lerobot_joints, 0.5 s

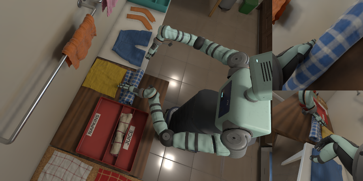R joints 53 48 -18 82 108 -97 -7, 587 -241 98, 0 0 -100, 47 88 0, 25, tips 13 20 104, 18 58 105, 3 58 105. L joints 69 27 -72 78 19 -74 109, 661 34 5, 45 0 -89, -89 0 -45, 25, tips 46 -87 63, 22 -120 82, 3 -129 85. Torso joints 202. Base. Camera 559 425 1024, 4 -38 -92, -95 -31 8
{"right_j1.pos": 53.1, "right_j2.pos": 47.6, "right_j3.pos": -18.5, "right_j4.pos": 82.2, "right_j5.pos": 108.5, "right_j6.pos": -97.0, "right_j7.pos": -7.2, "right_grip.pos": 31, "right_thumb_x.pos": 13.1, "right_thumb_y.pos": 20.4, "right_thumb_z.pos": 104.3, "right_index_x.pos": 17.8, "right_index_y.pos": 58.4, "right_index_z.pos": 104.9, "right_middle_x.pos": 3.3, "right_middle_y.pos": 58.2, "right_middle_z.pos": 105.0, "left_j1.pos": 69.2, "left_j2.pos": 26.7, "left_j3.pos": -71.5, "left_j4.pos": 77.7, "left_j5.pos": 19.4, "left_j6.pos": -73.8, "left_j7.pos": 109.5, "left_grip.pos": 31, "left_thumb_x.pos": 46.1, "left_thumb_y.pos": -87.1, "left_thumb_z.pos": 62.7, "left_index_x.pos": 22.5, "left_index_y.pos": -120.3, "left_index_z.pos": 81.7, "left_middle_x.pos": 3.1, "left_middle_y.pos": -129.3, "left_middle_z.pos": 85.2, "t1.pos": 201.7, "forward.pos": 0.0, "left.pos": 0.0, "turn_left.pos": 0.0}

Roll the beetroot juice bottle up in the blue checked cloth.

{"right_j1.pos": 53.1, "right_j2.pos": 47.6, "right_j3.pos": -18.5, "right_j4.pos": 82.3, "right_j5.pos": 108.5, "right_j6.pos": -97.0, "right_j7.pos": -7.2, "right_grip.pos": 31, "right_thumb_x.pos": 13.0, "right_thumb_y.pos": 20.7, "right_thumb_z.pos": 104.3, "right_index_x.pos": 17.5, "right_index_y.pos": 58.9, "right_index_z.pos": 105.0, "right_middle_x.pos": 3.2, "right_middle_y.pos": 58.4, "right_middle_z.pos": 105.1, "left_j1.pos": 69.5, "left_j2.pos": 27.0, "left_j3.pos": -70.8, "left_j4.pos": 78.4, "left_j5.pos": 20.1, "left_j6.pos": -74.5, "left_j7.pos": 108.8, "left_grip.pos": 31, "left_thumb_x.pos": 47.2, "left_thumb_y.pos": -87.2, "left_thumb_z.pos": 63.1, "left_index_x.pos": 22.4, "left_index_y.pos": -119.8, "left_index_z.pos": 82.5, "left_middle_x.pos": 3.2, "left_middle_y.pos": -129.3, "left_middle_z.pos": 85.2, "t1.pos": 201.6, "forward.pos": 0.0, "left.pos": 0.0, "turn_left.pos": 0.0}
